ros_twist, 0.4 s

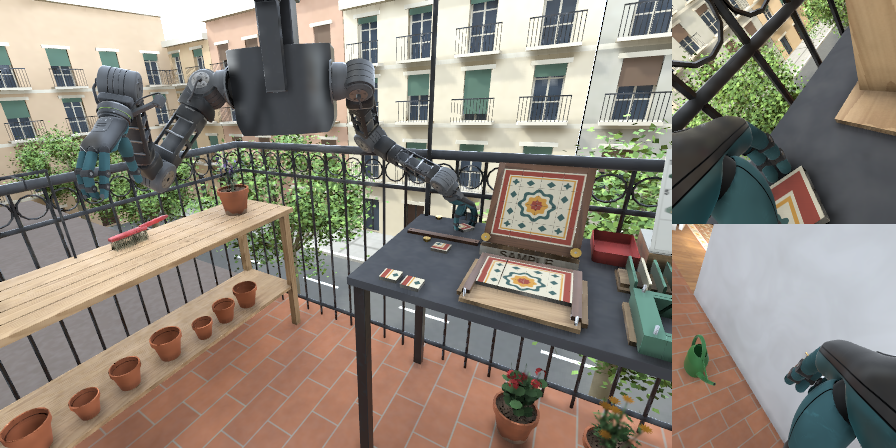R 557 -244 375, 0 0 -100, 100 0 0, 96, tips 15 -12 123, 21 106 124, 4 106 125, -13 107 122. L -60 642 17, -1 0 -100, 50 -87 -1, 61, tips 15 -9 125, 24 -85 126, 6 -85 125, -10 -41 66. Base. Camera 1209 273 533, -93 -10 -36, -8 99 -6

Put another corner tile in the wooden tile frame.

right_twist: {linear: {x: 0.000, y: 0.000, z: 0.000}, angular: {x: 0.00, y: 0.00, z: 0.00}}
right_gripper: {position: 0.096}
right_thumb: {thumb_x: 0.000, thumb_y: 0.000, thumb_z: 0.000}
right_index: {index_x: 0.000, index_y: 0.000, index_z: 0.000}
right_middle: {middle_x: 0.000, middle_y: 0.000, middle_z: 0.000}
right_ring: {ring_x: 0.000, ring_y: 0.000, ring_z: 0.000}
left_twist: {linear: {x: 0.000, y: -0.001, z: -0.008}, angular: {x: 0.00, y: 0.00, z: 0.00}}
left_gripper: {position: 0.038}
left_thumb: {thumb_x: 0.000, thumb_y: -0.003, thumb_z: 0.000}
left_index: {index_x: 0.000, index_y: 0.017, index_z: 0.000}
left_middle: {middle_x: 0.000, middle_y: 0.012, middle_z: 0.000}
left_ring: {ring_x: 0.000, ring_y: 0.000, ring_z: 0.000}
cmd_vel: {linear: {x: 0.000, y: 0.000}, angular: {z: 0.000}}
